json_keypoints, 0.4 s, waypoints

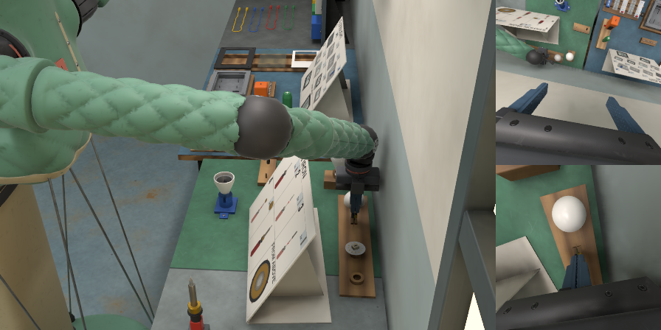R 836 107 56, 0 0 -100, 100 -2 0, 0. L 822 362 639, 0 0 -100, 0 100 0, 110. Camera 718 -1155 1037, -11 82 -56, 99 10 -4
{"right": {"points": [836.2, 107.3, 175.7, 826.1, 107.4, 55.7, 846.5, 107.0, 55.7]}, "left": {"points": [822.0, 362.3, 758.6, 821.7, 427.2, 638.6, 821.7, 297.2, 638.6]}}

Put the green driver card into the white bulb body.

{"right": {"points": [812.9, 111.3, 320.0, 803.1, 111.1, 199.9, 823.1, 110.9, 200.0]}, "left": {"points": [821.8, 362.0, 758.7, 821.7, 427.1, 638.7, 821.7, 297.1, 638.6]}}
